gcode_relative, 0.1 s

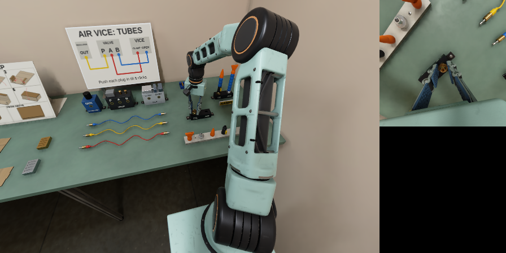R 576 -44 56, -1 1 -100, 48 88 0, 26. Base. Camera -4 118 598, 65 -15 -75, -23 -97 0

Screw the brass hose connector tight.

G91 G1 X0.0 Y0.0 Z0.0 A-0.2 B0.0 C-11.8 S0.0
